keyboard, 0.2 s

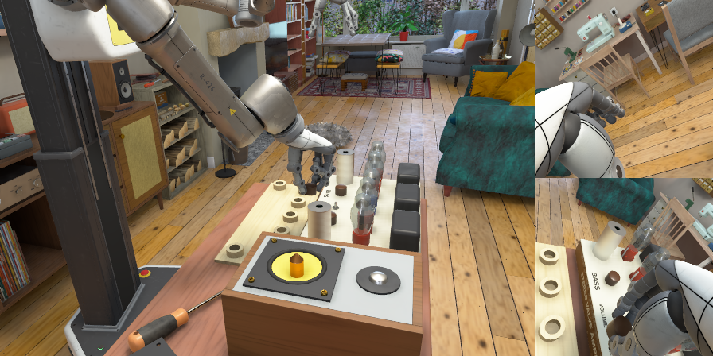R 73 367 782, -1 100 0, 86 1 52, 19, tips 16 32 134, 26 66 135, 7 68 135, -11 47 60. L 187 91 1267, 0 100 0, -100 0 9, 104, tips 9 10 133, 25 -112 135, 7 -113 135, -11 -113 131. Camera 488, -2 40 92, 100 5 0

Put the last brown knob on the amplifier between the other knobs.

R> d27 r1 w10 e8 x15 index 0 -1 0
